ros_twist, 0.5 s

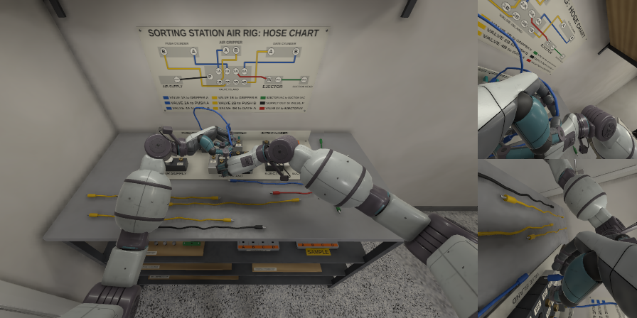R 640 30 96, 60 34 -72, -41 91 8, 34, tips 21 31 153, 33 85 154, 9 85 154. L 613 13 226, -33 -92 -21, -94 34 0, 0, tips 24 -45 133, 28 -65 135, 9 -56 79. Base. Head 0 45. Camera 118 0 665, 71 0 -71, 0 -100 0

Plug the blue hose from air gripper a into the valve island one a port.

right_twist: {linear: {x: 0.003, y: -0.002, z: -0.001}, angular: {x: 0.02, y: 0.07, z: 0.00}}
right_gripper: {position: 0.025}
right_thumb: {thumb_x: 0.000, thumb_y: 0.013, thumb_z: 0.000}
right_index: {index_x: 0.000, index_y: -0.009, index_z: 0.000}
right_middle: {middle_x: 0.000, middle_y: -0.009, middle_z: 0.001}
left_twist: {linear: {x: 0.000, y: 0.000, z: 0.000}, angular: {x: 0.00, y: 0.00, z: 0.00}}
left_gripper: {position: 0.000}
left_thumb: {thumb_x: 0.000, thumb_y: 0.000, thumb_z: 0.000}
left_index: {index_x: 0.000, index_y: 0.000, index_z: 0.000}
left_middle: {middle_x: 0.000, middle_y: 0.000, middle_z: 0.000}
cmd_vel: {linear: {x: 0.000, y: 0.000}, angular: {z: 0.000}}
head: {pan: 0.00, tilt: 0.00}
